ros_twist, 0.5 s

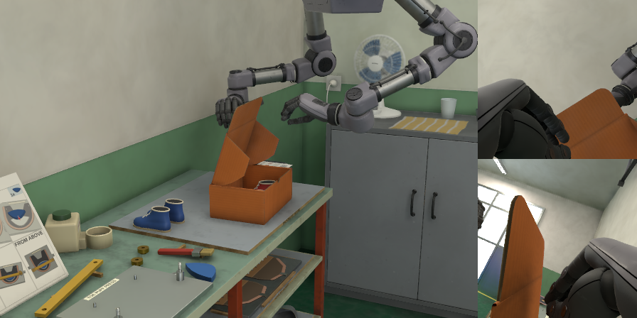R 307 -74 271, 15 75 -65, 41 55 73, 0, tips 14 42 123, 21 52 126, 5 50 125, -11 51 122, -29 52 110. L 172 71 311, 58 -57 -58, -47 35 -81, 2, tips 15 -38 124, 21 -55 126, 5 -56 125, -12 -56 121, -30 -57 109. Base. Camera 719 1814 686, -21 -94 -26, -97 22 -1

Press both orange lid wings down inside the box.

right_twist: {linear: {x: -0.006, y: 0.052, z: -0.007}, angular: {x: 0.00, y: 0.01, z: 0.01}}
right_gripper: {position: 0.000}
right_thumb: {thumb_x: 0.000, thumb_y: 0.000, thumb_z: 0.000}
right_index: {index_x: 0.000, index_y: 0.000, index_z: 0.000}
right_middle: {middle_x: 0.000, middle_y: 0.000, middle_z: 0.000}
right_ring: {ring_x: 0.000, ring_y: 0.000, ring_z: 0.000}
right_little: {little_x: 0.000, little_y: 0.000, little_z: 0.000}
left_twist: {linear: {x: -0.004, y: -0.001, z: 0.003}, angular: {x: 0.01, y: 0.01, z: 0.02}}
left_gripper: {position: 0.003}
left_thumb: {thumb_x: 0.000, thumb_y: 0.000, thumb_z: 0.000}
left_index: {index_x: 0.000, index_y: 0.000, index_z: 0.000}
left_middle: {middle_x: 0.000, middle_y: 0.000, middle_z: 0.000}
left_ring: {ring_x: 0.000, ring_y: 0.000, ring_z: 0.000}
left_little: {little_x: 0.000, little_y: 0.000, little_z: 0.000}
cmd_vel: {linear: {x: 0.000, y: 0.000}, angular: {z: 0.000}}
